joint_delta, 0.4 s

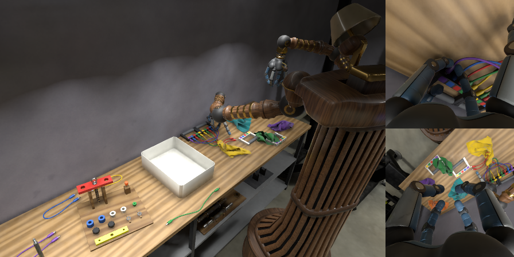R joints 22 105 -76 108 108 -98 54, 545 46 487, 0 0 -100, 81 58 0, 44, tips 0 -32 178, 31 0 179, 0 31 178, -32 0 179. L joints 44 63 -88 70 62 -86 55, 766 347 19, -4 5 -100, -89 -46 1, 163, tips 0 148 155, 11 12 178, 0 -34 132, -14 15 179. Torso joints 398. Base. Camera -899 1093 1170, 80 -26 -54, -28 -96 5

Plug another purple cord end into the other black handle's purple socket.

R499499499499499500500501t500500500i500500500m500500500r500500500 L509501489519493504519501t500500500i483487490m500500500r519483490 B500500500
